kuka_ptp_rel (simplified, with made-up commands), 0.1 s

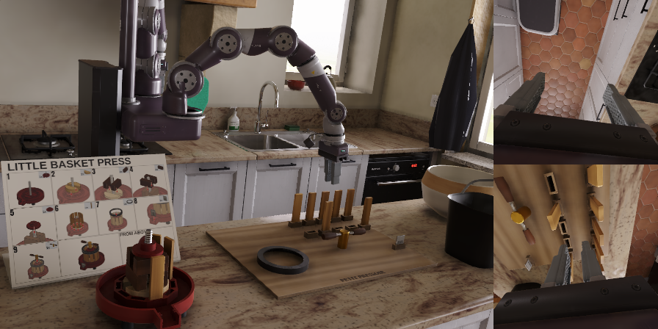R joints 24 44 26 72 6 30 -29, 513 -380 187, 13 0 -99, 1 100 0, 22. L joints 60 -9 29 120 0 40 -60, 191 416 353, 0 0 -100, 0 100 0, 94. Torso joints 996. Base. Camera -546 -1574 623, 50 82 -26, 86 -50 10

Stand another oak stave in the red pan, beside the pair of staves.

R: PTP_REL {A1 -1.87, A2 3.66, A3 -2.44, A4 -4.43, A5 -0.56, A6 2.58, A7 2.48}
